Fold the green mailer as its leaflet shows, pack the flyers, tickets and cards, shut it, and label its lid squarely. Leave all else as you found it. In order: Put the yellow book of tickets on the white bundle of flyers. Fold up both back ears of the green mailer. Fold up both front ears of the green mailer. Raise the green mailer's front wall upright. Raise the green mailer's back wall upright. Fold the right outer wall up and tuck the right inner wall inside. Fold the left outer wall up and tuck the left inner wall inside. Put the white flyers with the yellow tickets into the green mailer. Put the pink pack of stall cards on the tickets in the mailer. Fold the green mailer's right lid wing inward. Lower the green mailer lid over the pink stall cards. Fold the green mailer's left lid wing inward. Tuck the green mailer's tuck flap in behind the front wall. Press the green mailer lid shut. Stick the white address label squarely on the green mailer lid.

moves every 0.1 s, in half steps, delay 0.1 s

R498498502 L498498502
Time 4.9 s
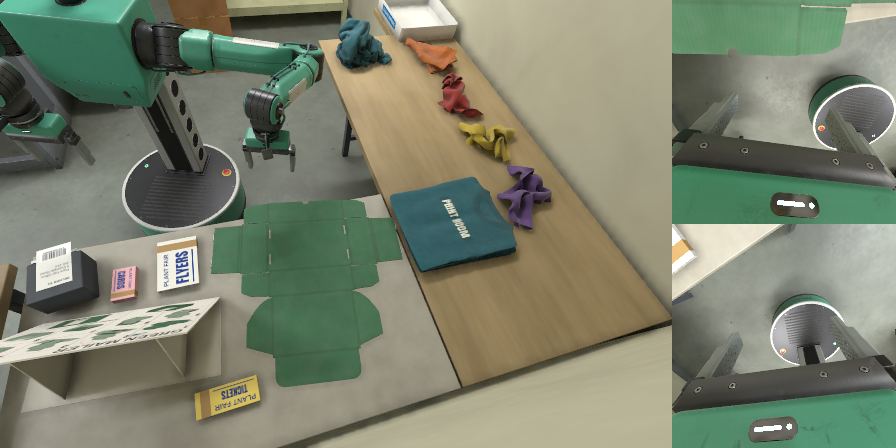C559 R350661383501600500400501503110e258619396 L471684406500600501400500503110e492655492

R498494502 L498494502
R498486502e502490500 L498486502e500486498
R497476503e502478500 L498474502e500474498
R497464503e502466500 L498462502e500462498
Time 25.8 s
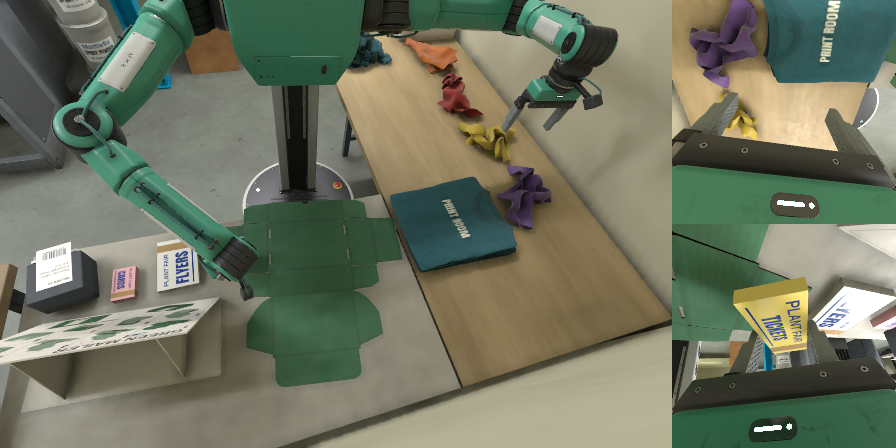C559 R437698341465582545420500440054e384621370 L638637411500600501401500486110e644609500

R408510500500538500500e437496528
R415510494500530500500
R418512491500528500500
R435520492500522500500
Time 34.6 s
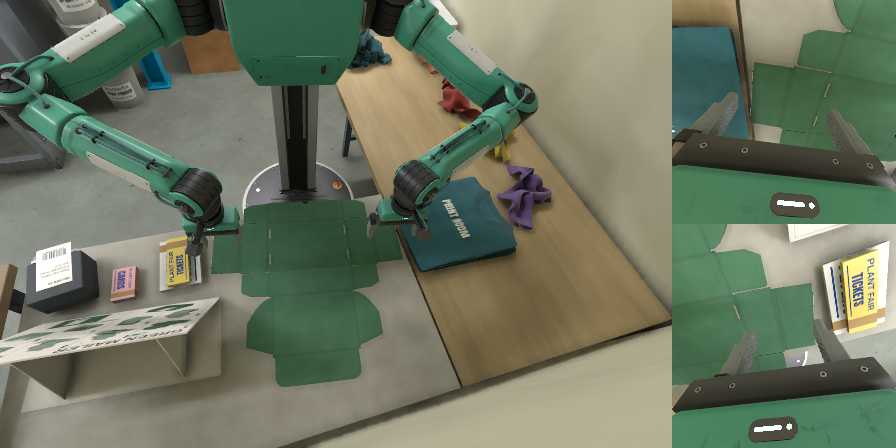C559 R448683339500600500401500487056e366612379 L555684352500600500401500487100e622626417

R507582457500502500469e537534482 L506584462502500500460
R509578457500500500472 L506582462500500500460
R507576459 L506580464498500498460
R507572466498500500495 L505578468498500498461
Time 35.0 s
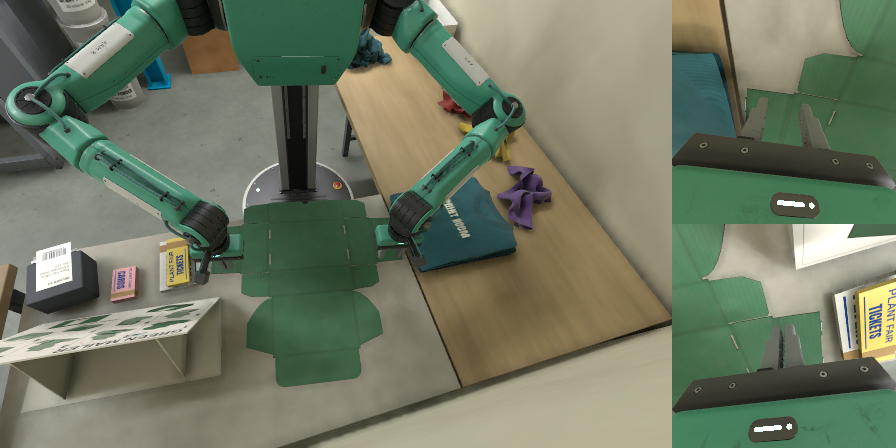C559 R449701329500600500401500488002e373620376 L556702344500600500401500487019e616634414

R505560476 L504564479e474524485
R506546489 L502550489
R503536497 L497536497
R505530503 L496532501
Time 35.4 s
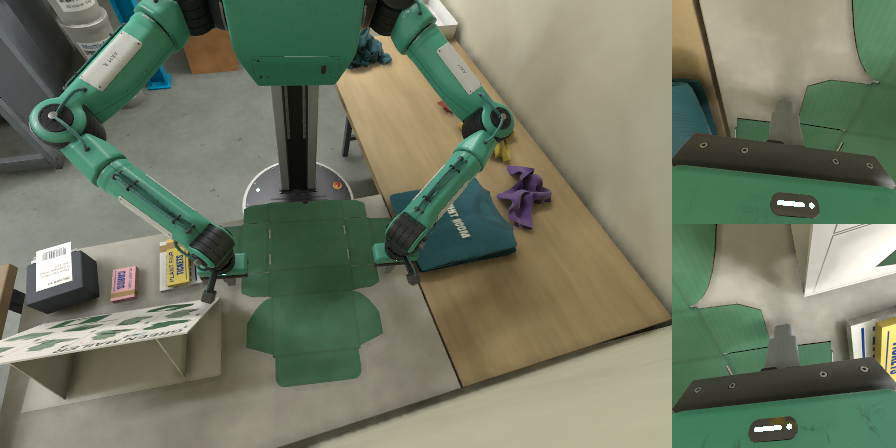C559 R450712326500600500401500488000e378626375 L556714340501600500401501487000e612638412

R502516502 L498518500
hold
hold
R509506502 L492508500
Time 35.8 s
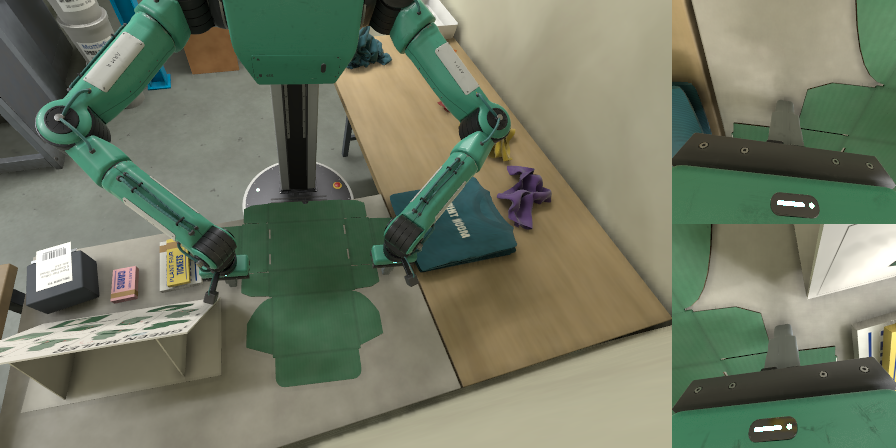C559 R451713326500600499401500488000e379627375 L556715340501600500401501487000e611639412

R517504504 L484504500
R526504505 L475504499
R526504505e517500492 L471504498
R520504506
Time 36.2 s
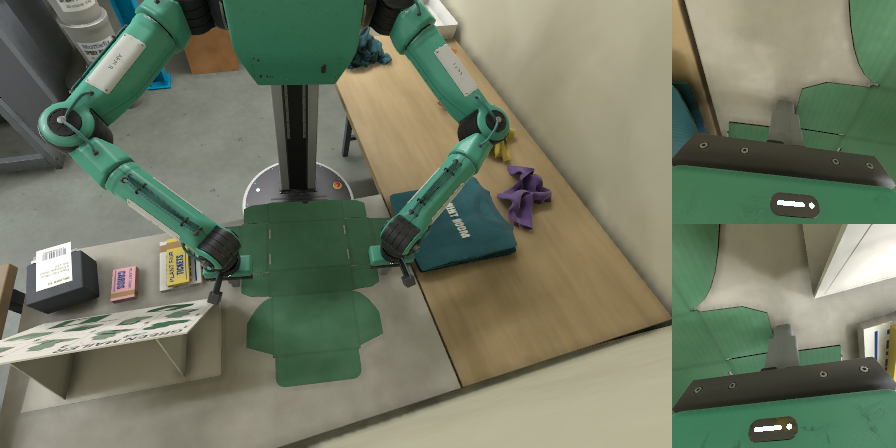C559 R453713326499600499401499488000e381627374 L553715340502600500401502487000e610639411

L488504501
hold
hold
R507498505 L492498502
R505492503 L494492501
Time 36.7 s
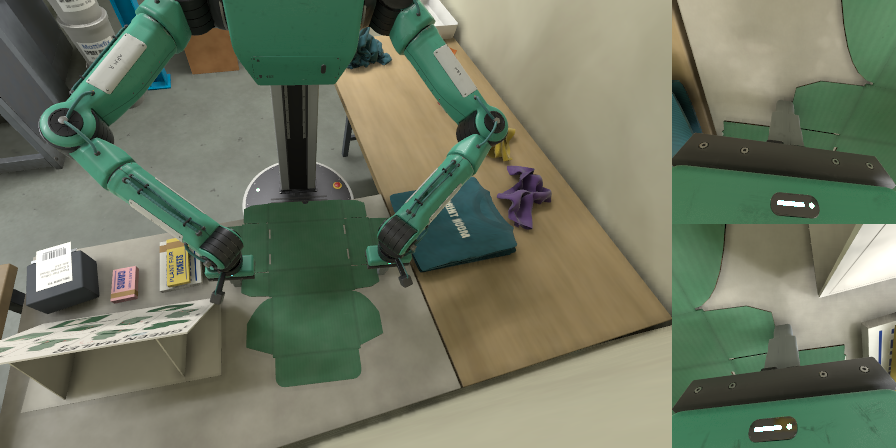C559 R454713326499600499401499488000e381626373 L553715340502600500401502487000e610639410

R505480505 L494480501
R507468505 L492468502
R511462506 L486462503
R515462505501500496500 L484462501499500504500
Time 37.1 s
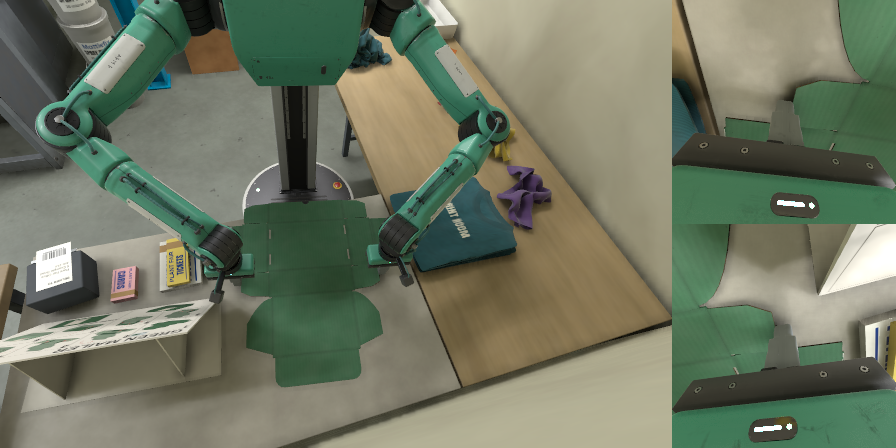C559 R454709326499600499401499488000e380624373 L553711340502600500401502487000e611637410

R520464506504500483500 L479464498498500519500e509490502
R524468505505500468500 L475466497497502531500
R524476505505500466500 L475474497495502534500
R515484505503500475500 L484484500495500526500
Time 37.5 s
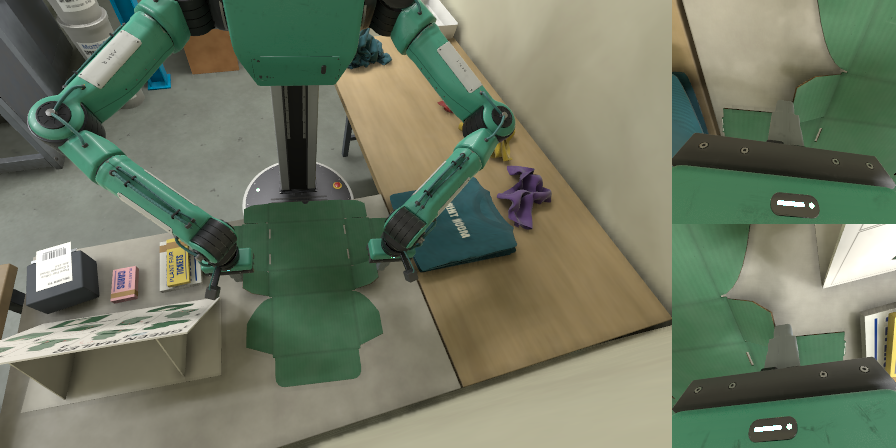C559 R457703326513599502401513489000e375624376 L549704339488599499401488488000e614636413

R486500501500500498500e491494504 L513500505498500502500
R458510497498498517500 L541510509502500483500
R462506496498500517500 L538506506502500483500
hold
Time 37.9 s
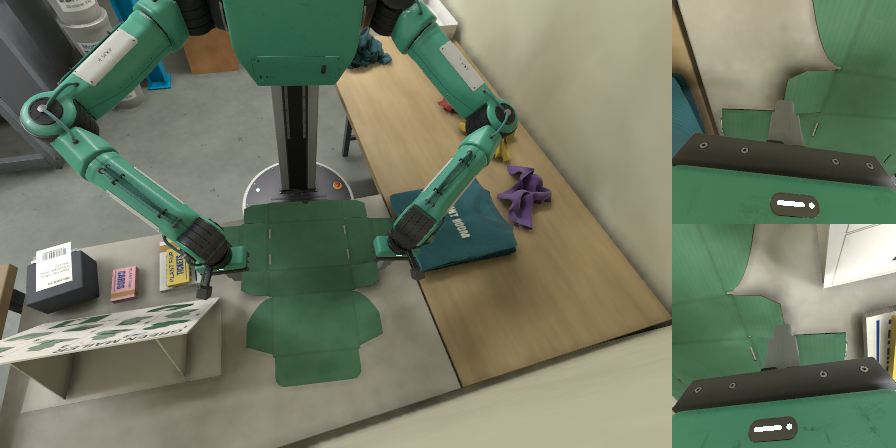C559 R453703326511599501401512488000e373623377 L554704340489599499401489488000e616636415

L501498504
hold
hold
hold
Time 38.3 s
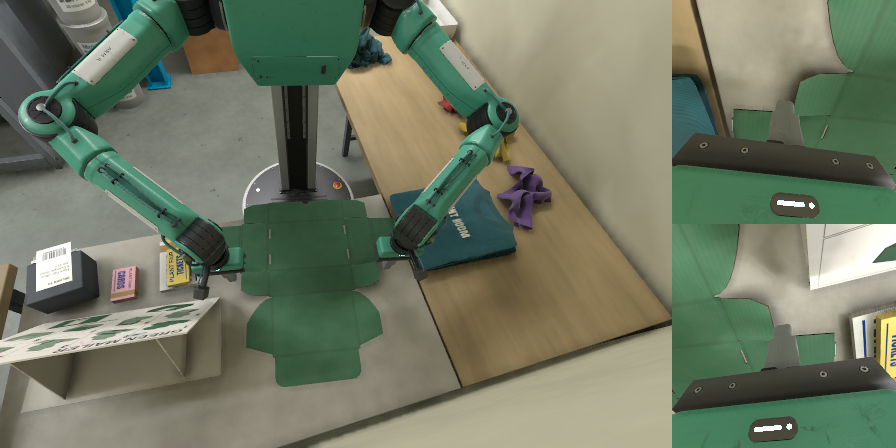C559 R452703326510599501401510488000e373623377 L554704340490599499401490488000e616636415

hold
R500500502
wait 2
R500498502
hold
R496516501499500506500 L503516503501500494500
R488548503498500517500 L509546504502500483500
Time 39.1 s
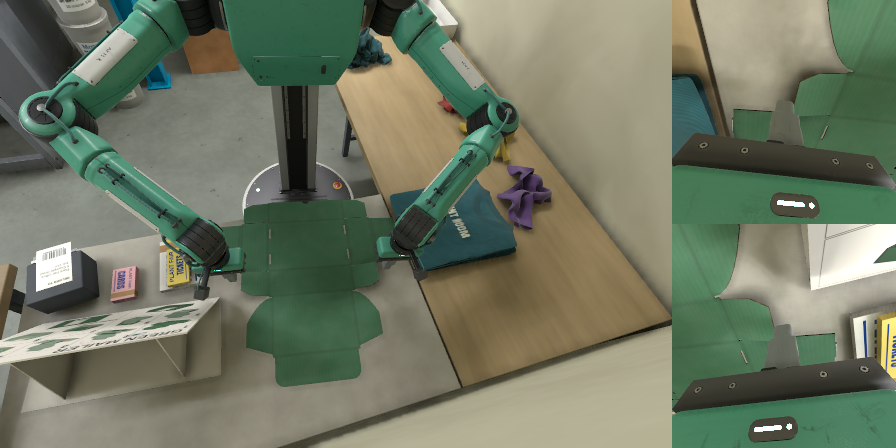C559 R452703326510600501401510488000e374623376 L555705340490600499401490488000e615636414

R493558504498500519500 L505552503504500481500
R509536502498500511500 L492532500501500487500
R517506504 L484506500
R516488507 L482492502
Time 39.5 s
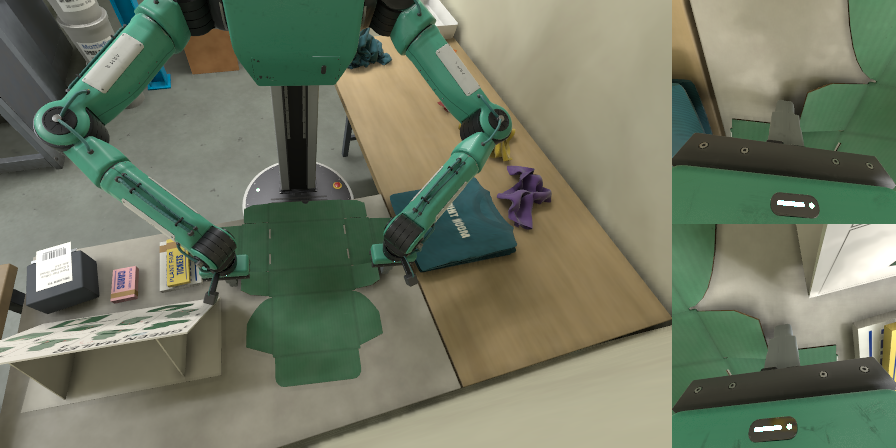C559 R452713326500600500401500488000e379626374 L554713340501600500401501488000e611639411

R517476504500498492500 L482482500498500509500
R523468503502500479500 L481476498496500521500
R530464506504500471500e478498511 L475472497496500529500
R539466508505500466500e482502510 L465468498495500534500
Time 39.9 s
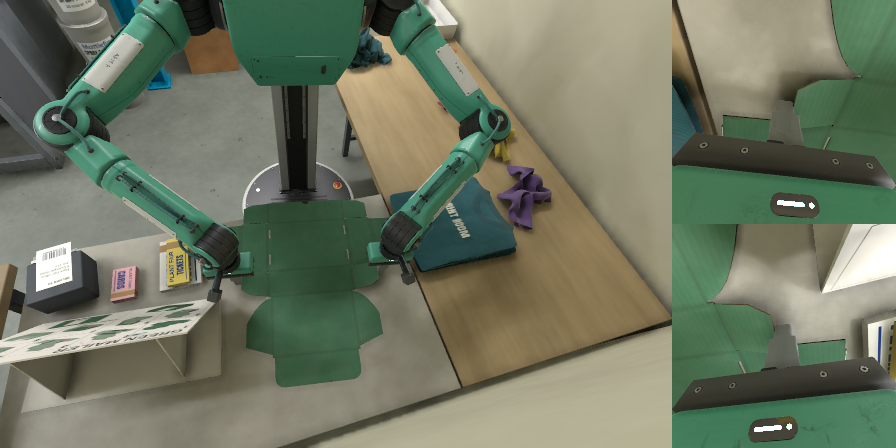C559 R456708326509600501401509488000e376625376 L551710340492600499401491488000e613639413

R547472508505500466500 L452468496495500534500
R556480510505500466500 L443476494495500534500e499512506
R555484508502500473500 L445478492496500528500
R551484507501500485500 L450482495
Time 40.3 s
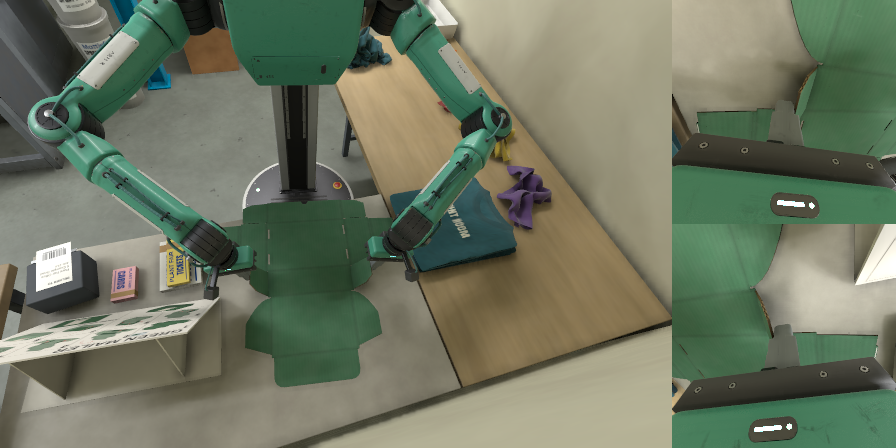C559 R466702328532595504406532489000e374628377 L541704338469595496406468488000e614640415

R549490510 L450490497
R547498508 L452500496
R547508508 L454510496
R543518507 L456518495
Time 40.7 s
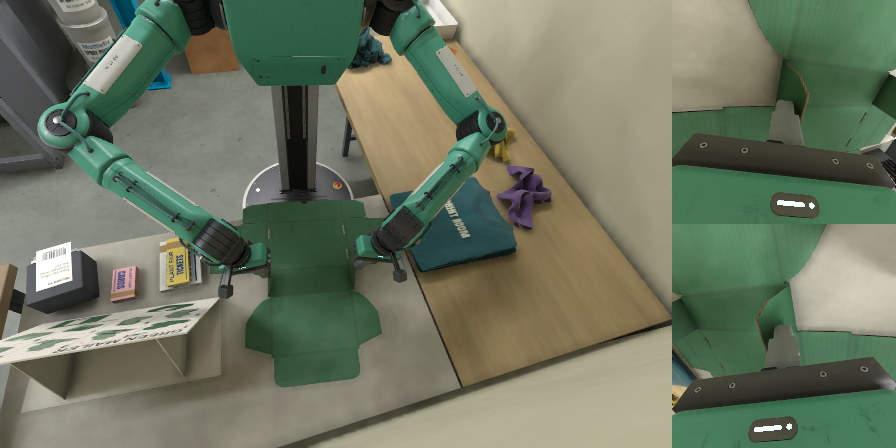C559 R477702329535593504407536489000e380630375 L530703337465594496407465488000e608642411

R537524508499500504500 L463526498500500498500
R530528506498500511500e547504481 L469530499502500489500
R524530505496500519500 L477532499504500479500
R515530503496500528500 L484530500504500472500
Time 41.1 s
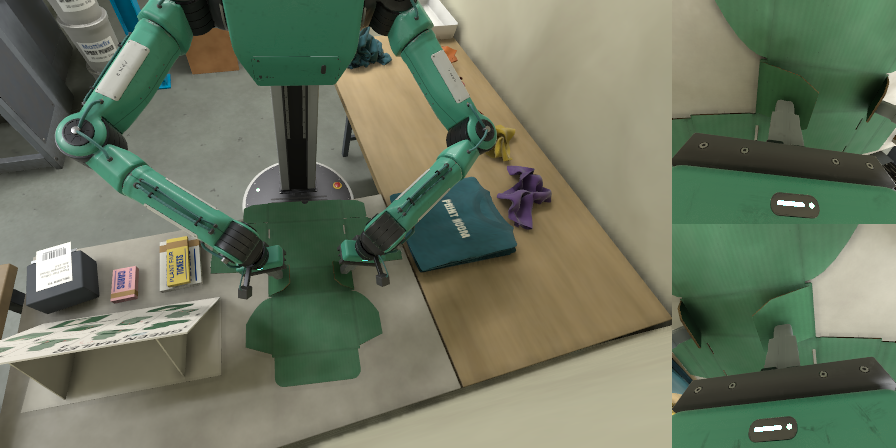C559 R483707330530595504405531488000e389631371 L524708336470595497405470488000e601645406

R509522504497500525500 L492522500503500475500
R502510502497500515500 L496510501501500485500e477490478
R496478501 L505478503501500494500
R485436499 L513436505
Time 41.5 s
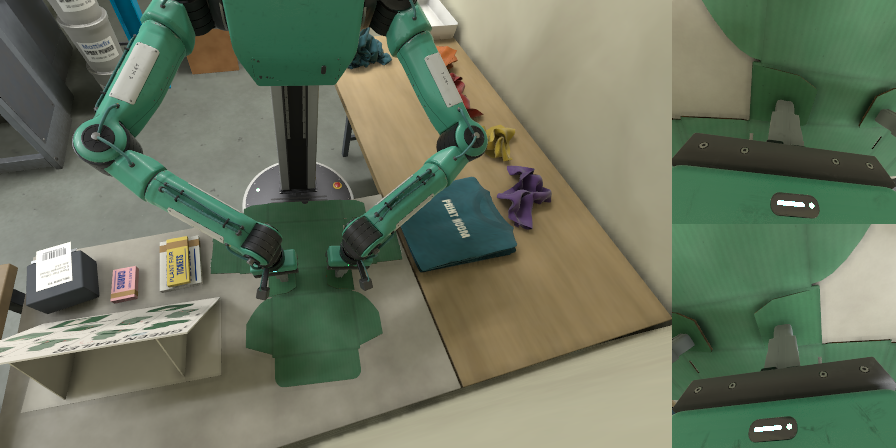C559 R485711330516599502402516488000e396629369 L522712336484599498402484488000e597642402

R476406501 L520404508498500502500
R471402508e461450500 L524400515
R463420529502500498500e449458509 L528420535
R450450554e435472520 L535450564
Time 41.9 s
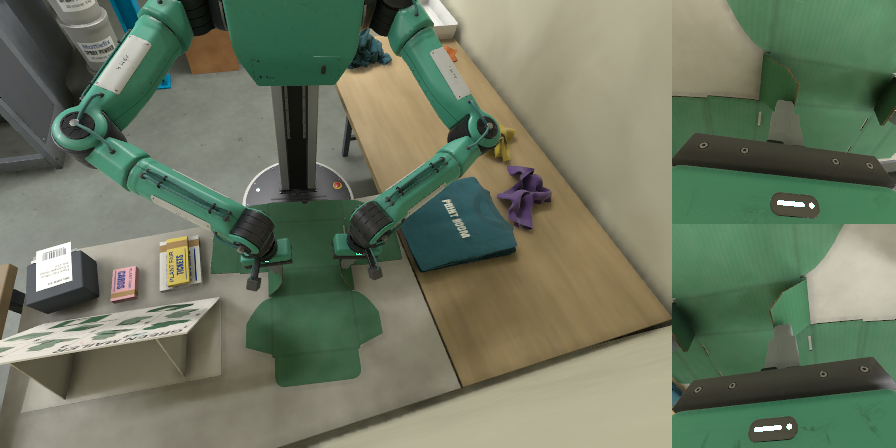C559 R480693331517599501402517488000e386620369 L526694338484599498402484488000e605635404

R437476575 L540474589
R429488587 L543488603
R428492594500500502500 L546494609e566490569
R428498594501500504500 L546500609502500498500
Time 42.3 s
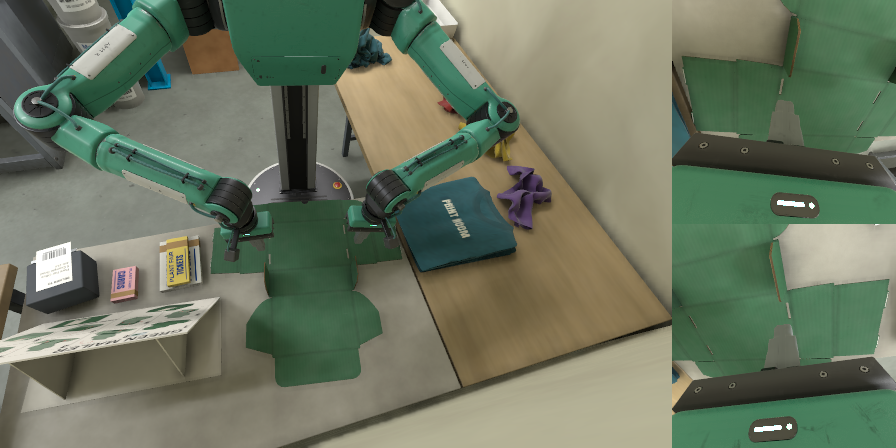C559 R467688347517598501402517488000e369617378 L535689357484599497402483488000e620633418

R430506593500500508500 L544506609503500493500
R431516595499500513500e451492537 L540516608503500487500
R433522595500500518500e462498531 L538522608504500481500
R434524592499500523500e471504525 L538526608504500479500
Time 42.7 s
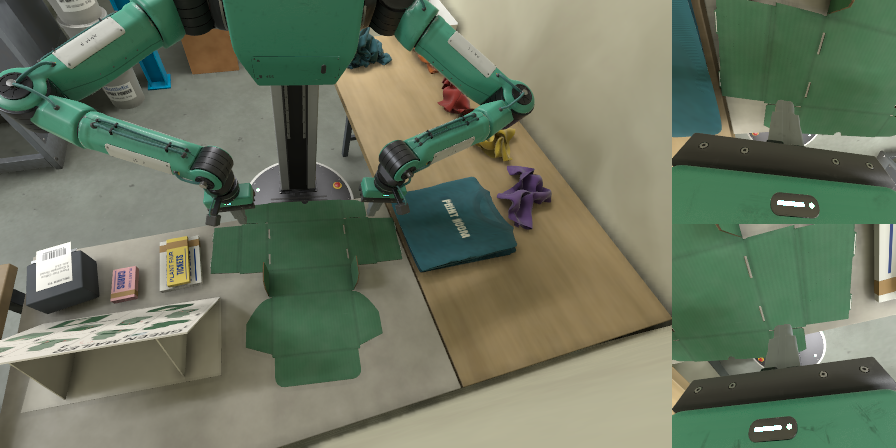C559 R452690367510599500401510488000e357616387 L545691379490600498401490487000e630631431

R450522572498500519500e483506516 L531522585504500483500
R476510538 L516512544502500491500
L504502509
hold
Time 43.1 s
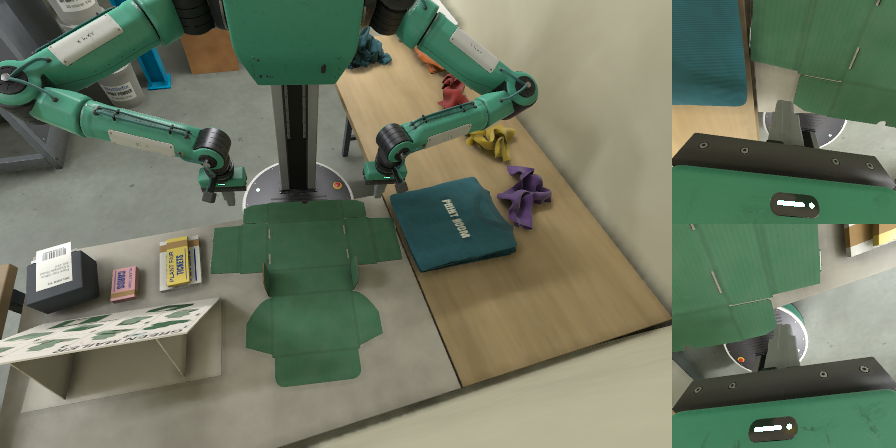C559 R444693379500600499401500488000e354617390 L550694393500600500401500487000e632631436

hold
hold
R499544496 L500544498
R500586490 L498586492
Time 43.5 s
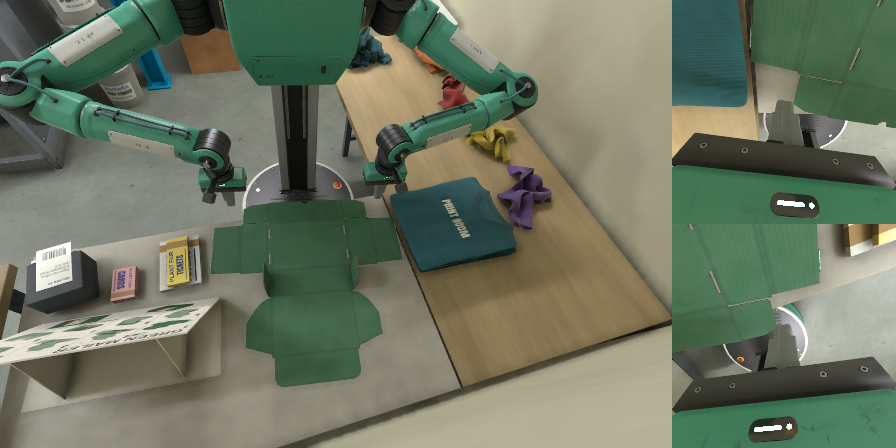C559 R444694378500600499401500488000e355619389 L550695393500600500401500487000e632632436

R500590492 L498592492
R503566495500498500500 L497566495500500498500
R506544501e518518490 L492544502e488516490
R511528504 L486528501
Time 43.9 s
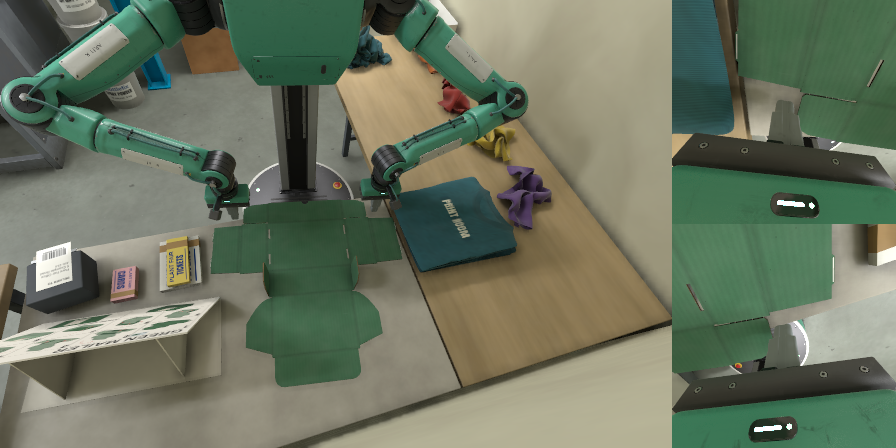C559 R444711376500600500401500488000e358626388 L549712391501600500401501487000e629639435

R519512504 L481514498
R524502505 L477504499
R517502502 L479504498
R511502502
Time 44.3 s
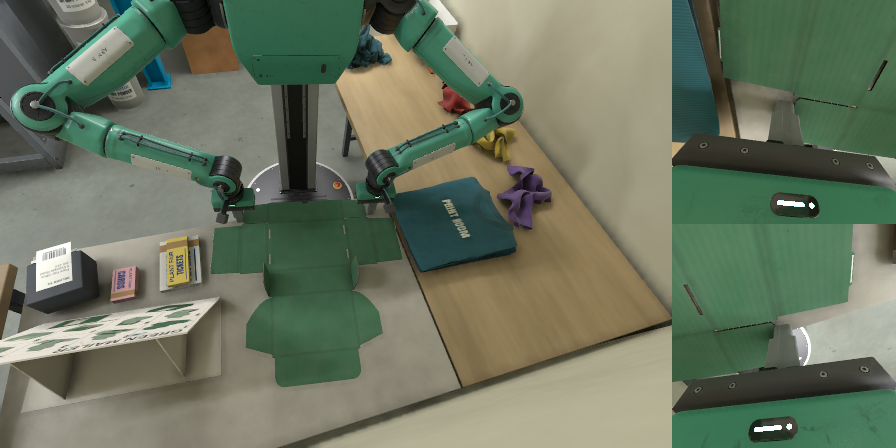C559 R448713377499600500401499488000e361627386 L547714391502600500401502487000e626640433

hold
hold
R509498502 L490498500
R509492502 L494492499
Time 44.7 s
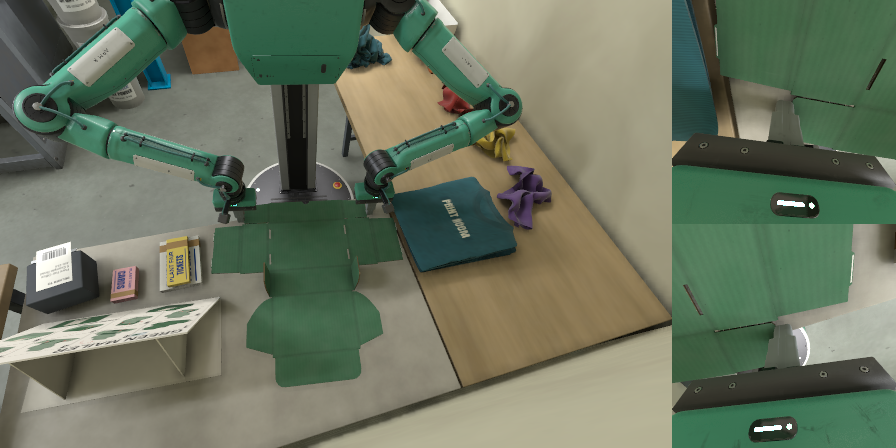C559 R448713377498600500401498488000e362628386 L547714391503600500401503487000e626640432

R509482502 L494482499
R511470504 L490470502
R513462505 L486462503
R517462504501500494500 L482462500499500506500
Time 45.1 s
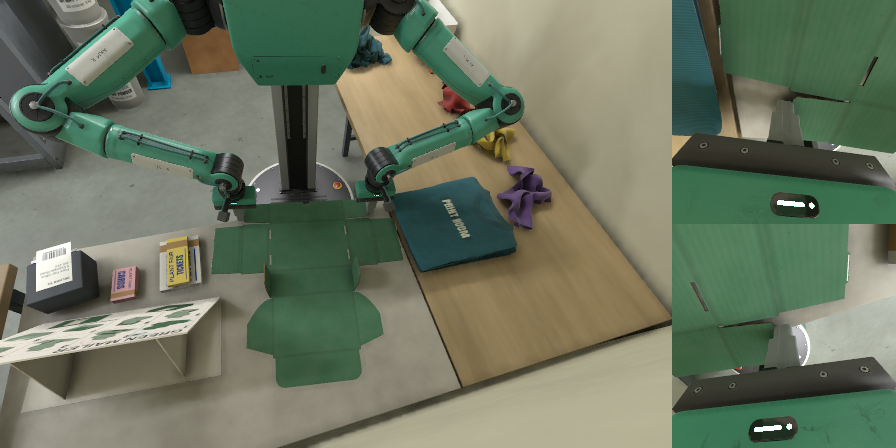C559 R449709377499600500401499488000e361626386 L546710391502600500401502487000e627639432

R521466504502500481500 L477464499498500519500
R524470505503500469500 L475468497495500532500
R524476505505500466500 L475476499495500534500
R517484504505500474500 L484486500495500526500
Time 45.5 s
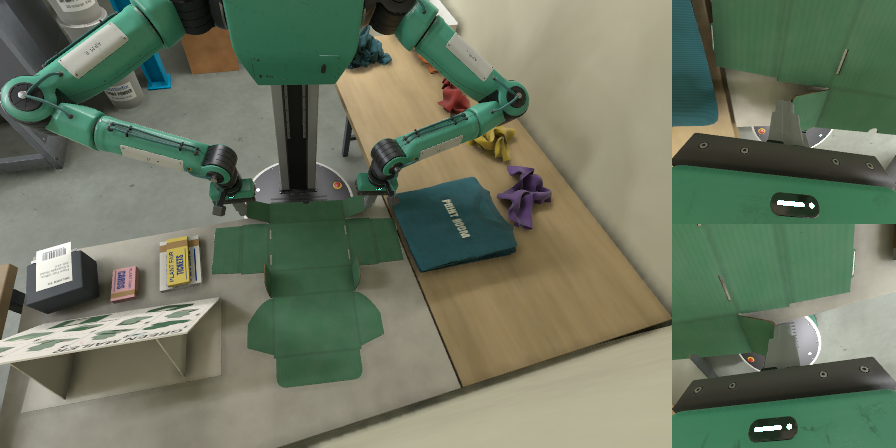C559 R452702377515599501402515488000e356624390 L543703390486599498402486488000e631636437

R486500501501500496500 L513500503499500504500
R456512495498500517500e494488501 L543510507503500485500
R460508496498500517500 L538508506502500483500
L515502505
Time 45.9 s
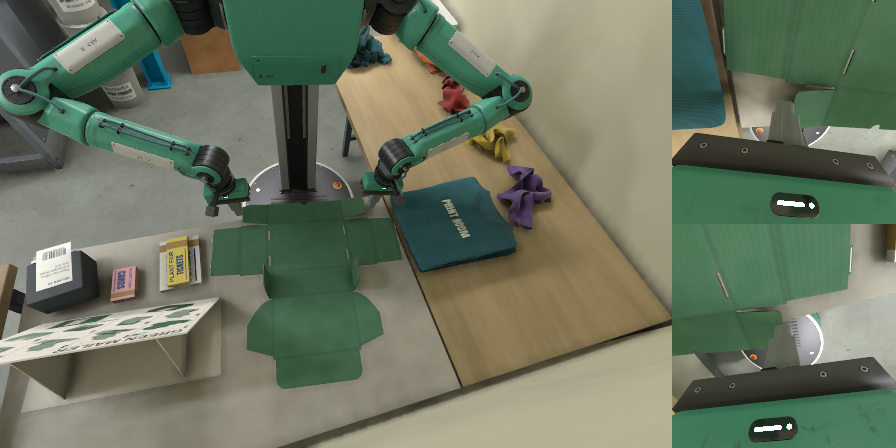C559 R447704377511599501401511488000e354622392 L548704391489599499401489488000e632635439

L503498503
hold
R498504500498500502500 L500502500500500498500
R490532494498498511500 L500526500502498489500
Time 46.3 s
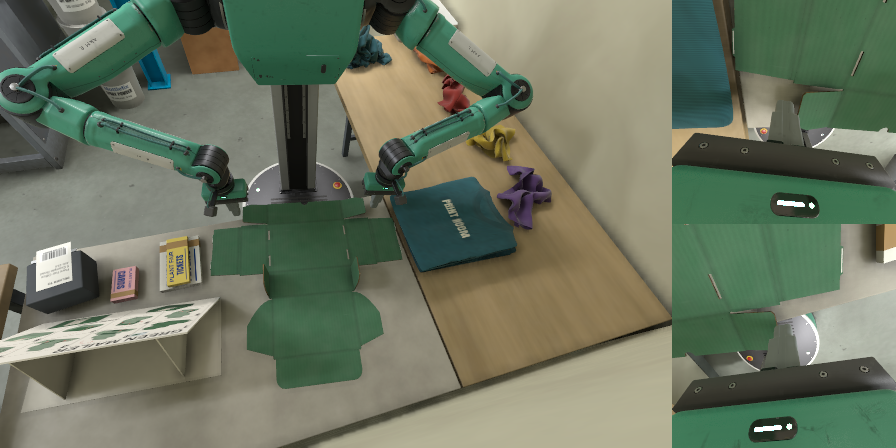C559 R446704377510600501401510488000e354622392 L548705391491600499401491488000e632635439

R486558491496498519500 L500548500502498481500e474524465
R495550495498498517500 L494542499502498483500
R512520499 L483518498
R517496504 L482498500
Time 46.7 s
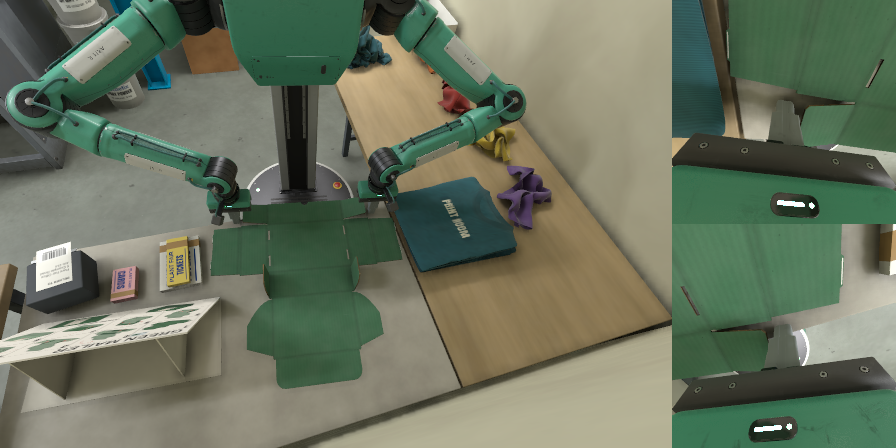C559 R446713375500600500401500487000e360627387 L547712390501600500401501486000e627639433

R516484507500500498500 L484490501498500502500
R520472506501500485500 L484482500497500513500
R526464505505500474500 L479478498495500526500
R534464505505500466500 L471474496495500534500
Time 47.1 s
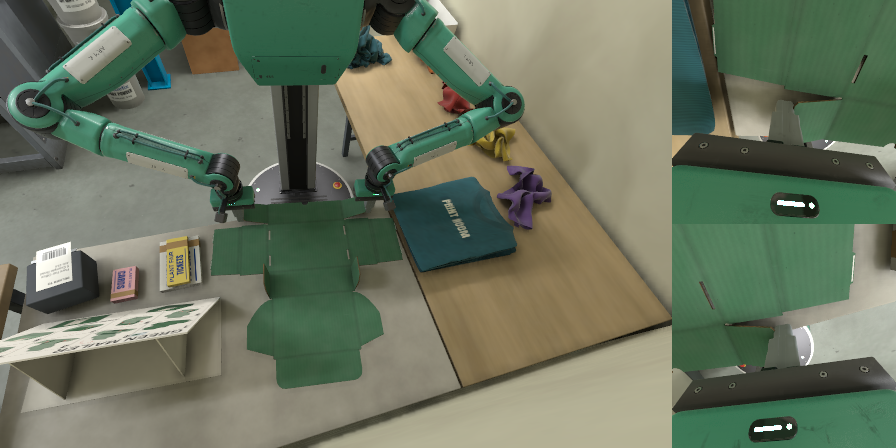C559 R450708376509600501401509487000e357626389 L543709390492600499401492486000e629639435

R541468507505500466500e476494520 L462470496495500534500
R551476509505500466500e484498512 L450472495495500534500
R555480506505500468500 L445476494495500532500
R551482507504502479500 L449480493496500521500
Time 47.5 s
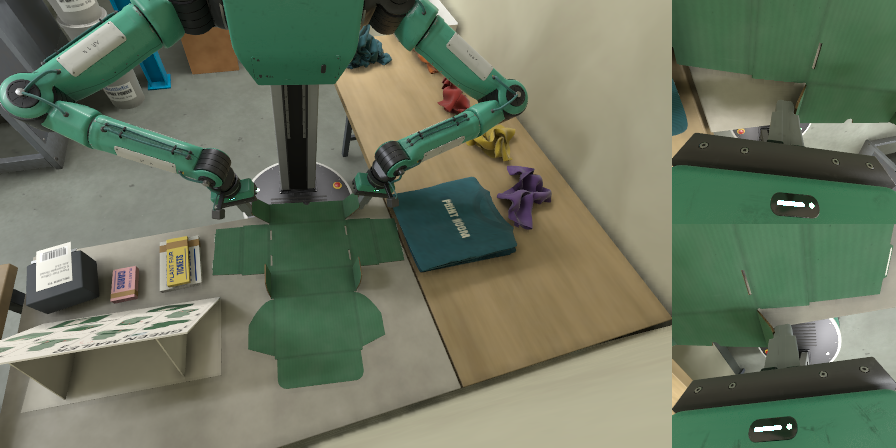C559 R461702377534594505407534487000e354625392 L533703389467594495407466487000e631639439

R547488510 L452486494
R549496510 L450496495
R549504508 L452504494
R545514509 L456514495
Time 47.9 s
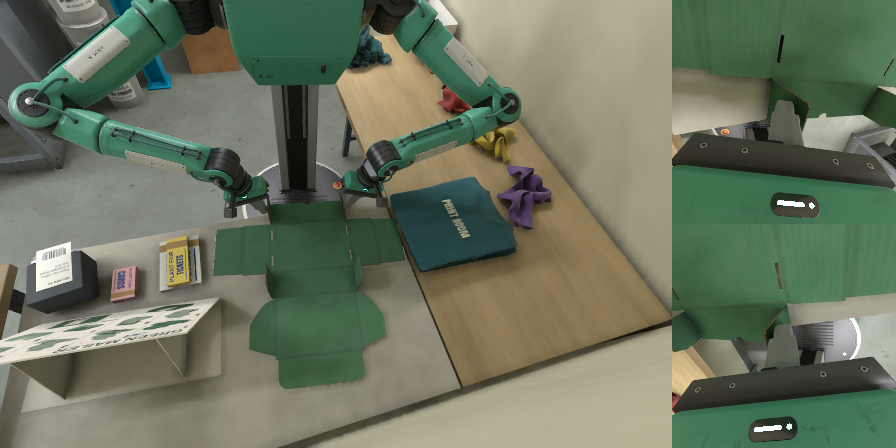C559 R470701378535593505407536488000e361629387 L524703387465594495407465487000e625643433

R541522509498500500500 L458520497
R532528507497500507500e547518473 L465528498501500494500e466520465
R526532505497500515500 L473532498503500485500
R519532504497498523500 L481530498503500475500
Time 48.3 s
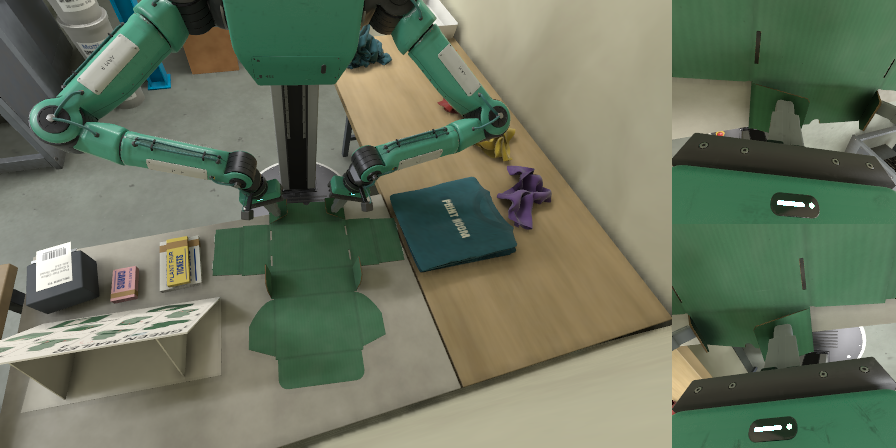C559 R477707379530595504406530488000e370633382 L517708387470595496406470487000e618648426

R511528504496500528500 L487526499504500471500
R505516503496500521500 L492516502502500479500
R500500502498500511500 L498500502500500490500
R490456500 L509456504
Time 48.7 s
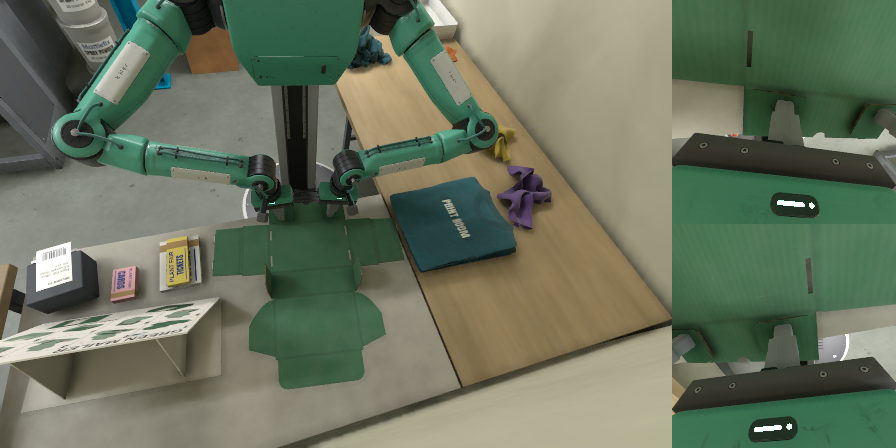C559 R479711380516599502402516487000e380635377 L515712386485599498402485486000e611650419

R482414500 L519414504500500502500
R475398499498500498500e467438497 L525398501498500500500
R474408502494500501531e473444498 L525408494493500497519
R471440506485500507500 L527436476486498491500
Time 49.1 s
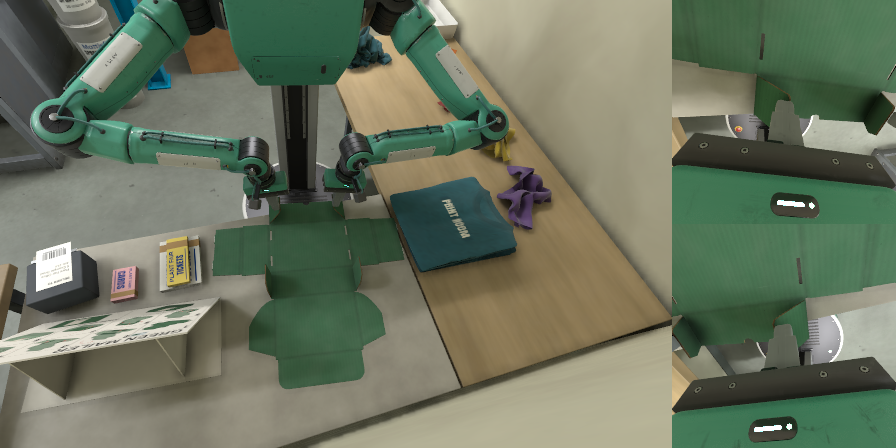C559 R474692379516599500402516487006e374624376 L520693386485599495402485487006e616641418

R470470511478502513540 L529464457479498486530e505468487
R466488514473502518533 L531480446473498481500
R469494515473502518500 L533486444471498480523
R480498511482502510500 L529494445469498480500
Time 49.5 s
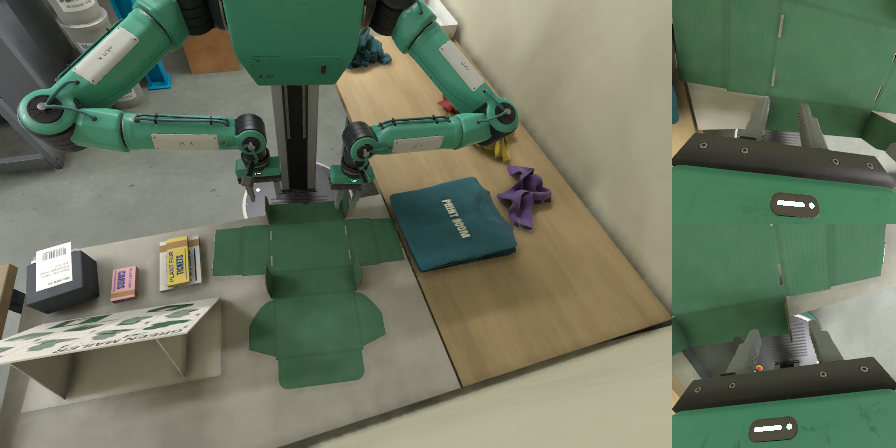C559 R467688382505598482401502486060e375621375 L526688375497597477401494487057e616636415

R493498506 L524502441468498483540
L513518438466498487540
L501530440468498493530
L498524464479500496500e491512496
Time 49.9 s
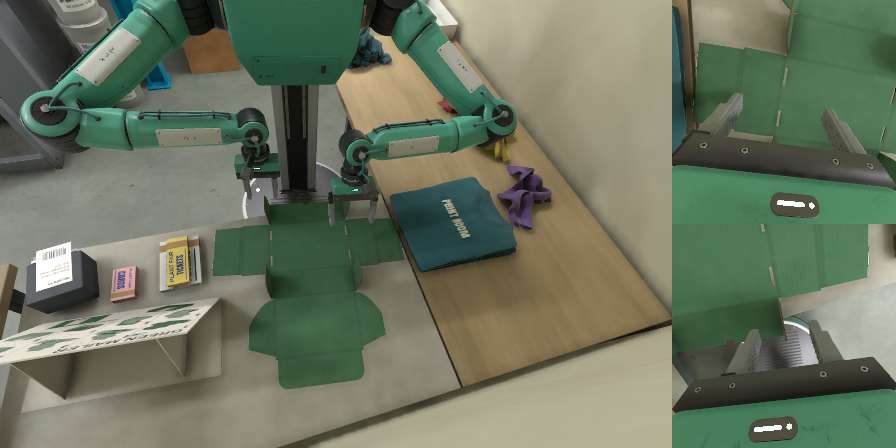C559 R466688382503598479401500487060e375621375 L529691362507589455401500486110e614638414

hold
hold
hold
R503522493484500500495 L502514502
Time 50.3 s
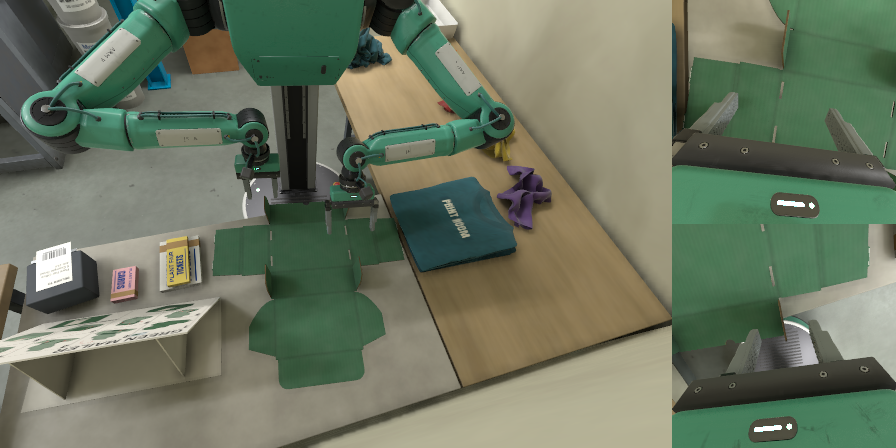C559 R466688382503598479401500487060e375621375 L529693360507587452401500487110e614638414

R505544487469500497490 L506530499
R509554486462500494500 L508536500
R509548486464500494483e519542504 L506530501
R507530492477500497500 L504520501
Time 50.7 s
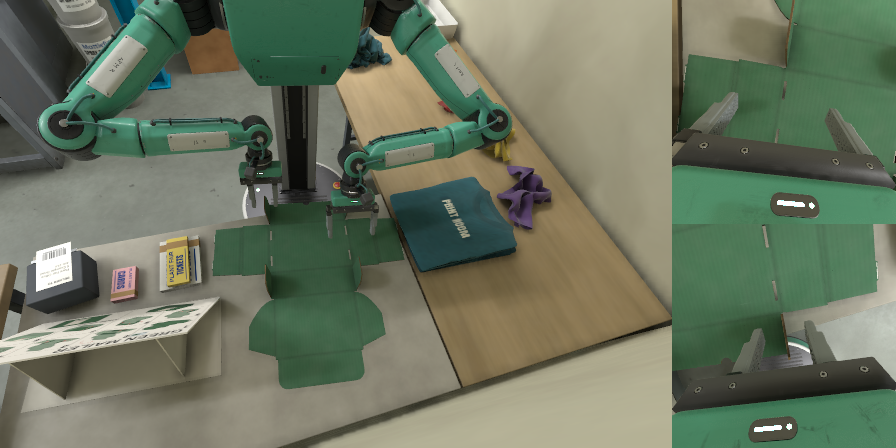C559 R468699379506590457401500487033e379630376 L530699360507588452401500487110e614641416

R504510499492500500484
R503500503
R502498502500500500483
R502498502
